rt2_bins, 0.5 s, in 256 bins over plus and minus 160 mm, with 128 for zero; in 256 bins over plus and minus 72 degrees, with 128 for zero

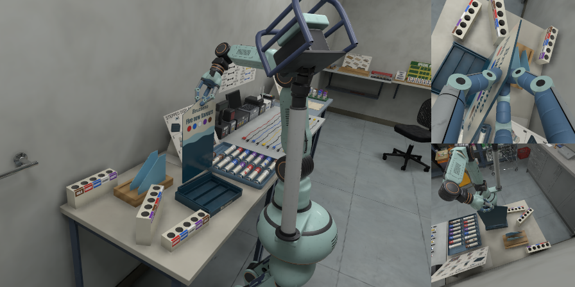R 415 53 450, 5 63 -77, 99 -12 -4, 0, tips 0 -9 146, 5 4 146, -5 4 146. Base. Camera -245 1163 853, 41 -81 -41, -86 -49 11

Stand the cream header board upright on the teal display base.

0 128 128 124 128 128 128 217 128 128 128 128 128 128 128 128 128 128 128 128
